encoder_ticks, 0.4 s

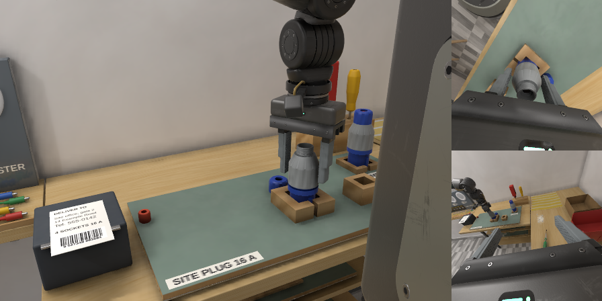R joints 100 129 -79 130 -37 31 -93, 320 -504 381, 82 47 -34, 49 -87 -1, 110. L joints 94 6 -112 73 -70 10 119, 585 94 89, 0 0 -100, 63 78 0, 61. Torso joints 747. Camera 21 225 355, 93 0 -37, -1 -100 -3
3181,3519,1147,3532,1629,2399,990,110,3114,2122,774,2878,1247,2159,3397,61,747

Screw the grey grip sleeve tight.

3181,3519,1149,3532,1629,2400,991,110,3095,2127,819,2866,1210,2131,3873,46,747
